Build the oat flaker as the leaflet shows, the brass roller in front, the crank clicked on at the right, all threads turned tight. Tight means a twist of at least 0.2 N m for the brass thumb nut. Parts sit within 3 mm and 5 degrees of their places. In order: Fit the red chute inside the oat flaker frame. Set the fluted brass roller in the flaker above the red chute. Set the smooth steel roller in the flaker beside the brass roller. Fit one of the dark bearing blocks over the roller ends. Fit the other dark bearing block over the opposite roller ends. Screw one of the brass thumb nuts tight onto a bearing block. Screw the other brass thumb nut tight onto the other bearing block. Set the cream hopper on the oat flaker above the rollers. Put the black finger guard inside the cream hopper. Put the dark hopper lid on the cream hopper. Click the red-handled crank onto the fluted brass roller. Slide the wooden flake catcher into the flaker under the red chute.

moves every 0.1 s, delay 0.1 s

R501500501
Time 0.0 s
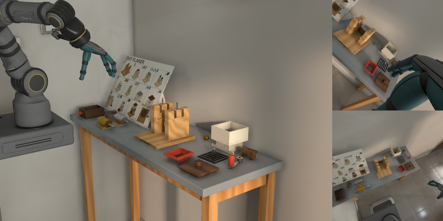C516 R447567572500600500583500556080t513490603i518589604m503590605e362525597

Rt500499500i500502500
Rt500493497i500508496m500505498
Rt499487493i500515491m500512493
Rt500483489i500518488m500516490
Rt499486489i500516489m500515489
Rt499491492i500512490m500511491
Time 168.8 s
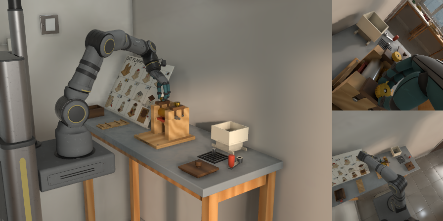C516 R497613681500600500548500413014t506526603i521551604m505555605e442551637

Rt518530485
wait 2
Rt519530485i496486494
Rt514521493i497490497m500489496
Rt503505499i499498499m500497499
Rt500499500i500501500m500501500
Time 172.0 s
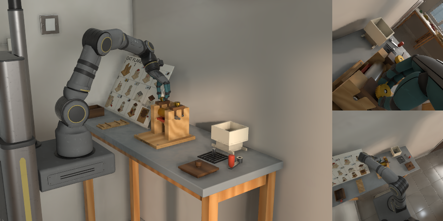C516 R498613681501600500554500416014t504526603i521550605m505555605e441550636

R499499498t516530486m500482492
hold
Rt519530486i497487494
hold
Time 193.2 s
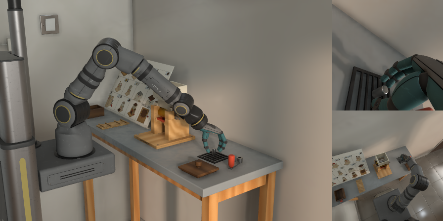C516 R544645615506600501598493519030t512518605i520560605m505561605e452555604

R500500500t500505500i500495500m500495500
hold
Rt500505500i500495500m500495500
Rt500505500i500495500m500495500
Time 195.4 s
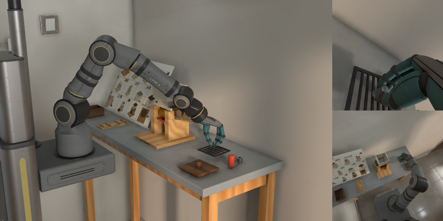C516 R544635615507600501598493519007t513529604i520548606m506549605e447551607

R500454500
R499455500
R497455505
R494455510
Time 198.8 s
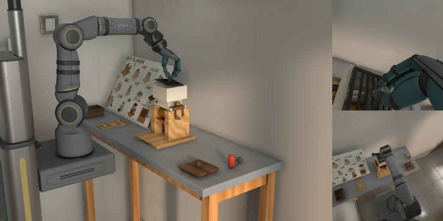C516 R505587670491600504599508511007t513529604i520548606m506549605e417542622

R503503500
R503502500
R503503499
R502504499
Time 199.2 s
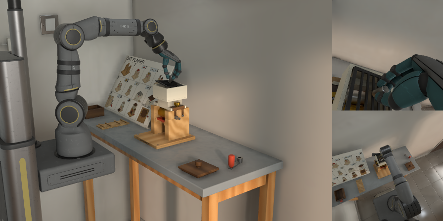C516 R506589670491600504599508511007t513529604i520548606m506549605e418542622

R502506499
R501507500
R501506500
R500504500
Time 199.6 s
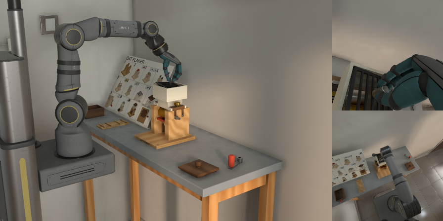C516 R506591670491600504599508511007t513529604i520548606m506549605e418542622

R500502500
hold
hold
R500503500500500499500
R499506500499500496500
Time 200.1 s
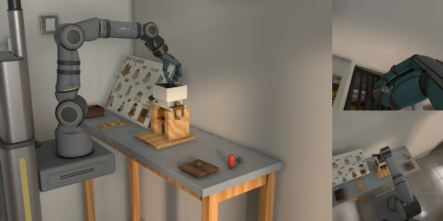C516 R506592670491600504599508511007t513529604i520548606m506549605e417542622

R497511500499500493500
R496515500498499491500
R496518500498500491500t501507498m499496498
R497517501499500492500e486501504
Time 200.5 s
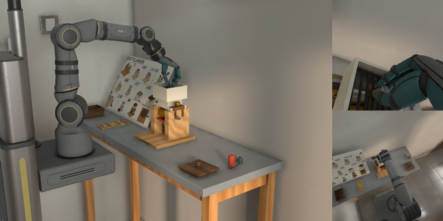C516 R505596670500600502599500511007t513529604i520548606m506549605e413542622

R498514501499500494500
R499509500
R500504500
hold
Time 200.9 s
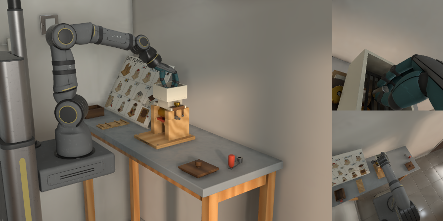C516 R504601671507600501599493511007t513529604i520548606m505549605e410543623

hold
R501500500t501505499m500497499
Rt500502500i500499500m500499500
Rt500499500i500501500m500501500
Rt500499500i500502500m500502500
Rt500498500i500502500m500502500
Rt500498500i500503500m500503500
Rt500495500i500507500m500506500
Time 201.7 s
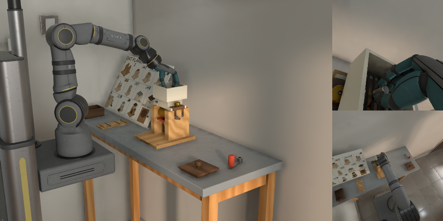C516 R504601671507600501599493511012t512526605i520550606m505551605e410543623

R501500499m500505500
hold
hold
hold
hold
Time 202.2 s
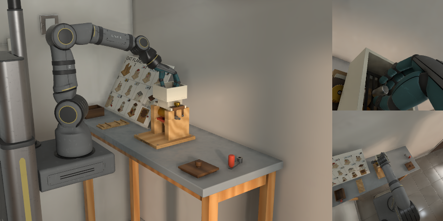C516 R504601670507600501599493511022t512522605i520557606m505556605e410543623

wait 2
R500496500
R500490500t500499500i500501500m501502500
R500476500t500493500i500507500m501507500
R500465498t500491500i500509500m500509500
R501466492500499500500m500507500
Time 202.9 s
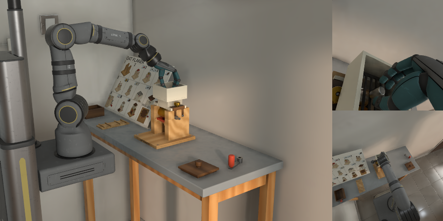C516 R504596670507600501599493511029t512519605i520560606m506560605e409543622

R504476485500497500500
R508488474500495501500
R510495465500494501500
R512499459500493501500
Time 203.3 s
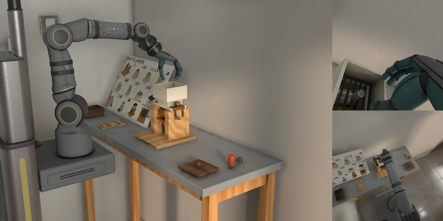C516 R506588664506600501599493515040t512513605i520566606m506565605e407543621

R513500456500492500500
R513501456500491500500
R513500455499491500500
R513501455499492501500
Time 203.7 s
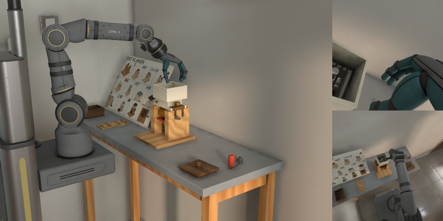C516 R510588648506600502596493525040t512513605i520566606m506566605e407543618

R513503455499492501500
R513509455499492501500
R513518456499492500500
R513529456500492500500
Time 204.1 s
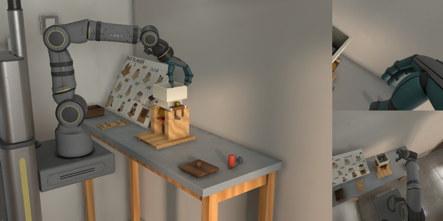C516 R514590631505600502593495535040t512513605i520566606m506566605e411542616

R513538456500492500500
R513543455499491501500
R513546455499491501500
R513546455499492500500
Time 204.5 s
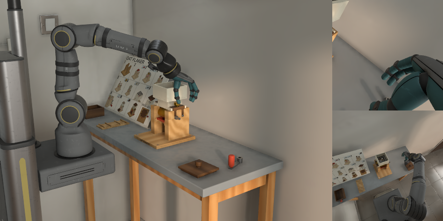C516 R519603615504600502589496545040t512513605i520566606m506566605e422542615

R513546455499492500500
R512546456499492500500
R512546456499492500500
R512543459500492500500
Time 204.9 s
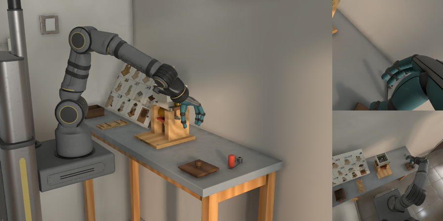C516 R524621599503600502584496554040t512513605i520566606m506566605e439547613

R511539463500493500500
R508530472500494500500
R505520481
R502509491499498500500
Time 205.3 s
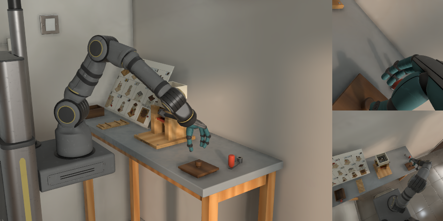C516 R527634586502600503579496562040t512513605i520566606m506566605e451553607

R501503497
hold
hold
R500506501
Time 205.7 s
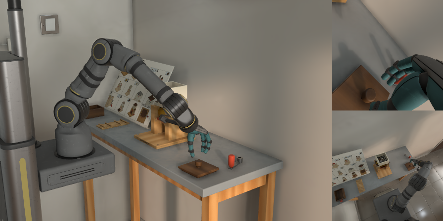C516 R527635584502600502578497563040t512513605i520566606m506566605e452554606

R500512502
R500521502
R500524502
R500521501
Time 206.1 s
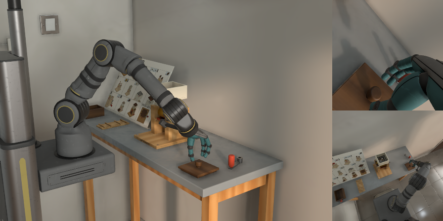C516 R527642585502600502578497562040t512513605i520566606m506566605e454556606

R501513501
hold
hold
hold
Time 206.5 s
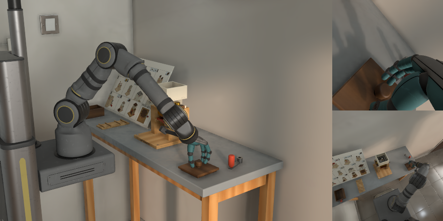C516 R528645585502600502578497562040t512513605i520566606m506566605e456557605

Rt500507500i500493500m500494500
Rt500513500i500487500m500489500
Rt500513500i500486500m500488500
Ri499492500m500489500
Rt500499500i499497499m500497500
